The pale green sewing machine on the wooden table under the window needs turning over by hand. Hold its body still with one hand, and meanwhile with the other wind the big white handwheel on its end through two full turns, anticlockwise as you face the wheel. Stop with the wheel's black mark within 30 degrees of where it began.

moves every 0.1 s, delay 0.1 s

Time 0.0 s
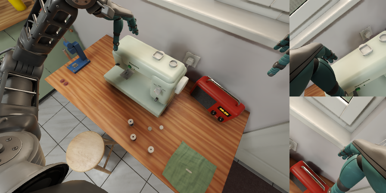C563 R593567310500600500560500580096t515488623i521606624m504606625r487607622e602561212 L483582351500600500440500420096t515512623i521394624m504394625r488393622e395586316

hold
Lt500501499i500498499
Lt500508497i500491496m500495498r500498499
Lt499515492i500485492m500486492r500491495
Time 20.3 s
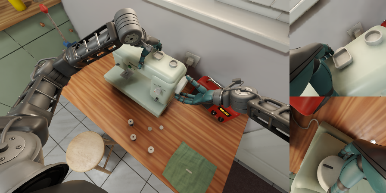C563 R546623322420500561491599488096t515487623i521605624m504606626r488606622e595550218 L507610354500600499439499421096t516533610i521378614m504381618r487381614e411599320

hold
Rt500511501i500490501m500491499r500491500
R500500499501500499500t500514501m500488499r500489500e504504497
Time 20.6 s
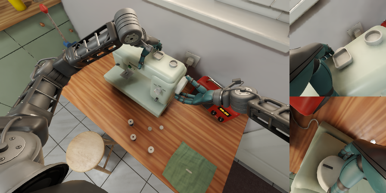C563 R546623322420500561491599488096t515487623i521605624m504606626r488606622e595550218 L507610354500600499439499421096t516533610i521378614m504381618r487381614e411599320

R500500499502500499500i500492501m500489500r500489499e506506495
R501501499502500499500t500504501i500495500r500496500e505505496
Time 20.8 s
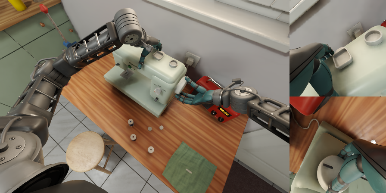C563 R546623322420500561492599489086t515496624i521597625m504596625r488597622e596551218 L507610354500600499439499421096t516533610i521378614m504381618r487381614e411599319

R500501499503500498500t500499500i500495501m500499500r500495500e503502497
R501500499505500496500t499502501i500493501m500498500e503501496
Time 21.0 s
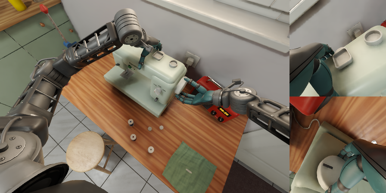C563 R546624322420500560493599491082t515498625i521595625m504595625r488594622e597552217 L507610354500600499439499421096t516533610i521378614m504381618r487381614e411599319

R501500499511501491500t500505502
R500499500518501486500t500510501i500491500m500496500r500496500
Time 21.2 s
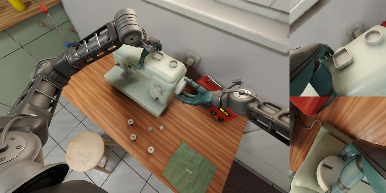C563 R546624322420500560495600494083t515496625i521594625m504594625r488591622e597553216 L507610354500600499439499421096t516533610i521378614m504381618r487381614e411599319

R500499500524500482500t500511501m500496500
R500500500527500479500t500511501i500489501m500495500
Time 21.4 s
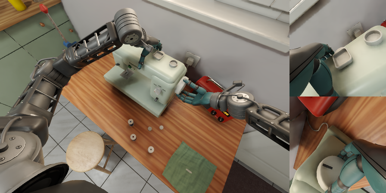C563 R546623322421500561507599510080t516498626i521594625m504594625r488589622e599553214 L507610354500600499439499421096t515533610i521378614m504381618r487381614e411599320

R501500500530500476500t499512501
R501500499533500475500t499513501i500488501
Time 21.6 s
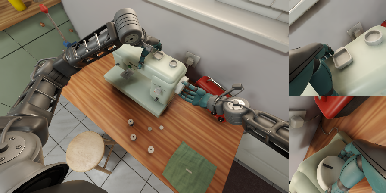C563 R546624322420500560518595525080t516498626i521594625m504593625r488587622e602555210 L507610354500600499439499421096t516533610i521378614m504381618r487381614e411599320

R501500499535501474500t499514501i500487501m501495500
R500500499536501473500t499515501e513558480 Lt500494504i500503502m499502501e496502498
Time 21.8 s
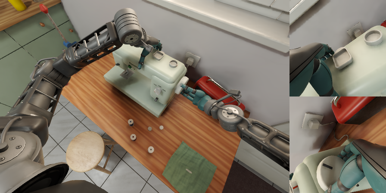C563 R546624322420500560538578550080t516499626i521594625m504593625r488587622e605562207 L507610354500600499439499421096t516533610i521378614m504381618r487381614e411599319

R501500500537501472500t499516501i500486501m501494500
R501500500537500472500t499517501i500485501
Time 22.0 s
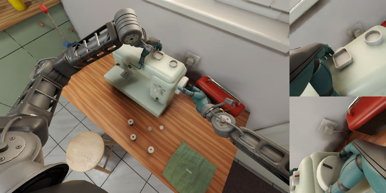C563 R546624322420500561551553567079t516499626i521594625m504593625r488587622e608572203 L507610354500600499439499421096t516532611i521377613m504381618r487381614e411599320

R501500499535500473500e495561485
R501500499533500475500 Lt499499500i501505503m500504501
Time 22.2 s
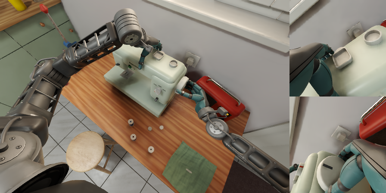C563 R546624322420500560559523577079t515499625i521594625m504593625r488587622e608586200 L507610354500600499439499421096t516529613i521377613m503381618r487380614e411599320

R501500500533500476500e490534499
R501500500533500476500
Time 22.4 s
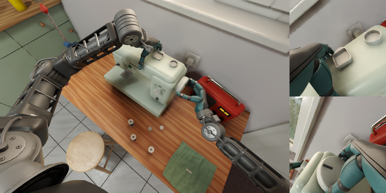C563 R546624322421501561561501579079t515499625i521593626m504593625r488587622e607597197 L507610354500600499439499421096t516529613i521377613m503381618r487380614e410599319

R501500499532500476500 Lt499498501m500503501
R501501499532500476500e490506517
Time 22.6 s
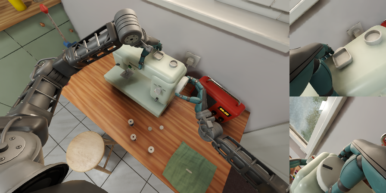C563 R546623322421500561557466575079t515498625i521593626m504592626r488587622e604601199 L507610354500600499439499421096t516529613i521377613m504381618r487380614e411599319

R501501499533500475500
R501501499534500473500
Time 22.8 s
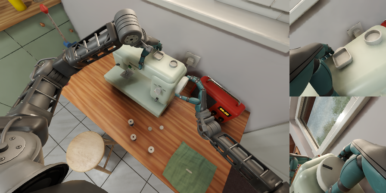C563 R546623322421500561549441564079t515498625i521593626m504592626r488587622e602603202 L507610354500600499439499421096t517529613i521377613m504381618r488380614e411599319

R501501499535500472500
R501501499535500473500
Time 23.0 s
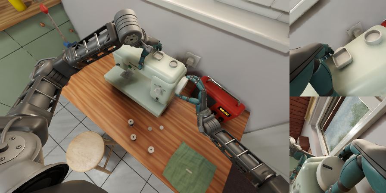C563 R546623322421500561535419546079t515498625i521593626m504592626r488587622e600605206 L507610354500600499439499421096t517529613i521377613m504381618r488380614e410599319

R501501499532500476500
R501501499525500481500e486499520
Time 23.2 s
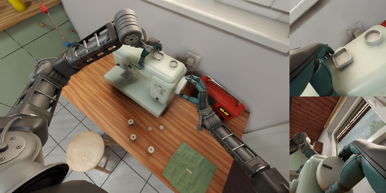C563 R546623322421500561519405524079t515498625i521593626m504592626r488587622e596606212 L507610354500600499439499421096t517529613i521377613m504381618r488380614e410599319

R501501499515500488500
hold
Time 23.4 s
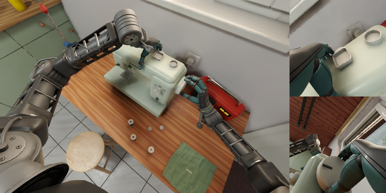C563 R546623322420500561507401508079t515499625i521593626m504593626r488587622e593606216 L507610354500600499439499421096t517529613i521377613m504381618r488380614e410599319

hold
hold
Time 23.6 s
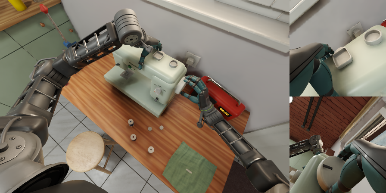C563 R545623322420500560504400505079t514499625i521593626m504593626r488587622e592605217 L507610354500600499439499421096t517529613i521377613m504381618r488380614e410599319

Rt502518501i500486500
R501500499500500500500
hold
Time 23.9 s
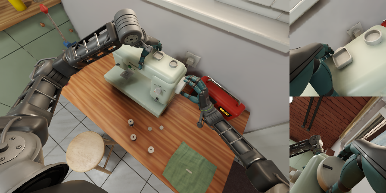C563 R545623322420500560504400505079t514499625i521593626m504593626r488587622e592605218 L507610354500600499439499421096t517529613i521377613m504381618r488380614e410599319

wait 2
R501501500498500501500t502511502i500492501m500496500
R502501500497500502500t500502500i500499500m500499500
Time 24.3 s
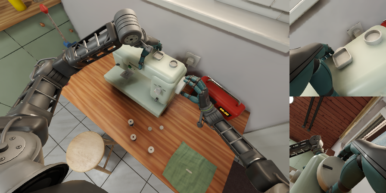C563 R545623322420500560504400505079t514499625i521593625m504593626r488587622e592605218 L507610354500600499439499421096t517529613i521377613m504381618r488380614e410599319

Rt500498500i500502500m500502500r500502500
R501501499498501502500t499496500i500503500m500504500r500504500
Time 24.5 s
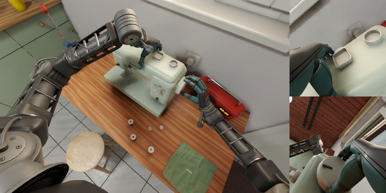C563 R545623322420500560504400506080t514498625i521594625m504593626r488587622e592605217 L507610354500600499439499421096t517529613i521377613m504381618r487380614e410599319

R501500499497501502500t500493499i500508500m500511500r500512500
R501500500495500504500t501493499i499508500m500511500r500514500
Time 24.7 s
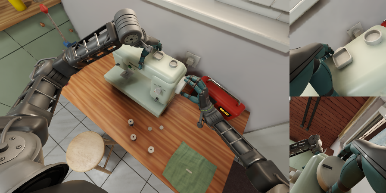C563 R546624322421500561506400507085t514496625i522596625m504595626r488589622e592606217 L507610354500600499439499421096t517529613i521377613m504381618r488380614e410599319

R501499500489499508500t501495499i500507499r500511500
R500500500482500514500t501497499i500503499r500508500
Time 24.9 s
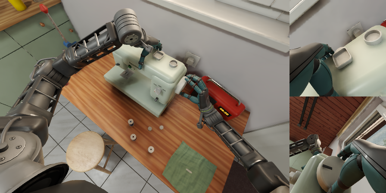C563 R546623322421500561508401511096t514491624i521603625m504604626r488599622e593606216 L507610354500600499439499421096t517529613i521377613m504381618r487380614e410599319

R500500499475500519500
R500501499470500523500
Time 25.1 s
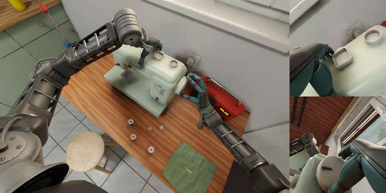C563 R546623322421500561517404522096t515489623i521605624m504606626r488605622e595606213 L507610354500600499439499421096t517529613i521377613m504381618r487380614e410599319

R501500499467500526500t500499500
R501500499465500527500e516492476
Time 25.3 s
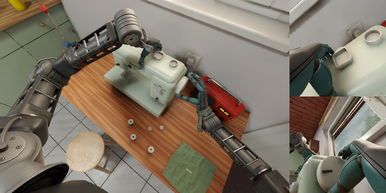C563 R546623322420500561532415542096t515489623i521606624m504606626r488607622e598605209 L507610354500600499439499421096t517528613i521377613m504381618r487380614e410599319

R500500500465500526500
R500500500467500525500
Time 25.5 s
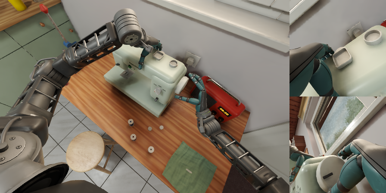C563 R546623322421500561547436561096t515488623i521606624m504606626r488607622e601604204 L507610354500600499439499421096t517528613i521377613m504381618r487380614e410599319

R500500500469500524500
R501501499471500523500e508491488
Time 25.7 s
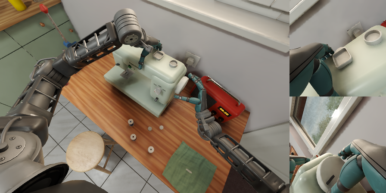C563 R546623322421500561556461573096t515488623i521606624m504606626r488607622e604603200 L507610354500600499439499421096t517528613i521377613m504381618r487380614e410599319

R500500499471500522500
R500500499471499522500
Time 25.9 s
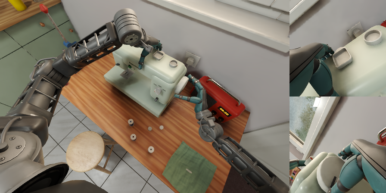C563 R546623322421499561560481578096t515488623i521606624m504606626r488607622e605602197 L507610354500600499439499421096t517528613i521377613m504381618r487380614e410599319

R500500500471499522500
R501500500470500523500
